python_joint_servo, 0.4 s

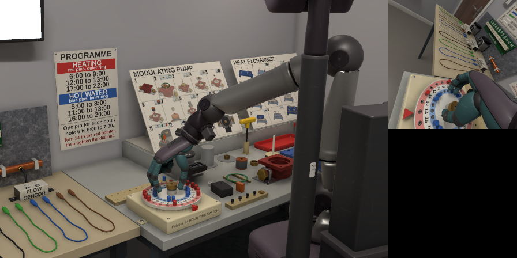R joints -47 -1 0 117 33 35 -55, 274 344 85, 1 0 -100, 18 98 0, 43, tips 16 17 125, 24 76 125, 6 76 125, -10 40 66, -21 39 60. Torso joints 534. Base. Camera -823 703 585, 89 -35 -28, -36 -93 1
arm.servo_j([-0.826, -0.013, 0.007, 2.048, 0.578, 0.612, -0.953])
arm.gripper.move(0.043)
arm.move_thumb(0.016, 0.017, 0.125)
arm.move_index(0.024, 0.076, 0.125)
arm.move_middle(0.006, 0.076, 0.125)
arm.move_ring(-0.010, 0.040, 0.066)
arm.move_little(-0.021, 0.039, 0.060)
torso.move(0.534)
base.move(0.000, 0.000, 0.000)

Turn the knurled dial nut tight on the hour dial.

arm.servo_j([-0.790, 0.000, -0.026, 2.037, 0.618, 0.647, -1.038])
arm.move_thumb(0.015, 0.018, 0.124)
arm.move_index(0.024, 0.075, 0.125)
arm.move_middle(0.006, 0.075, 0.125)
arm.move_ring(-0.010, 0.041, 0.066)
arm.move_little(-0.021, 0.039, 0.059)
